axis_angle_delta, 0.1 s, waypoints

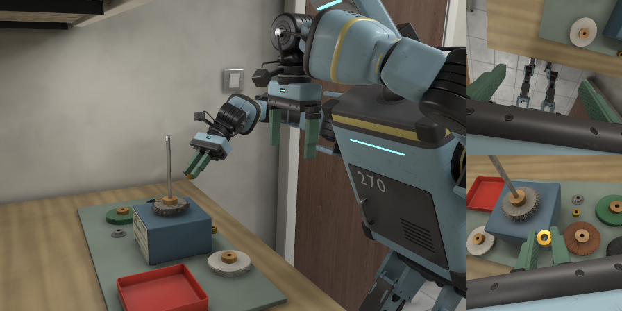R 500 -327 177, 72 28 -64, 37 -93 1, 19. L 432 49 325, 0 0 -100, 0 -100 0, 110. Base. Camera 876 700 507, -43 -87 -25, -90 44 1

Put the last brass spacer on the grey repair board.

right position: -1.8 -1.4 -10.0; rotation: -0.31 0.70 0.64 0.4; gripper: 0.9
left position: -0.1 0.0 0.0
base: 0.0 0.0 0.0
